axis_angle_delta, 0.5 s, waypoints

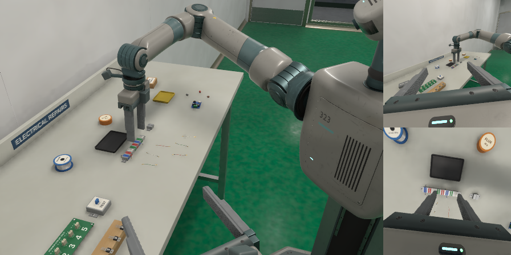R 466 -501 54, 4 -3 -100, -71 -71 0, 66. L 583 48 259, -3 -99 -10, -100 3 5, 128. Camera 726 395 657, -39 -75 -54, -89 46 0

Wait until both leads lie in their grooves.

right position: -0.9 1.0 4.2; rotation: -0.71 -0.70 0.03 19.8; gripper: 12.5
left position: 0.0 0.0 0.0; rotation: -0.61 -0.78 0.10 0.1
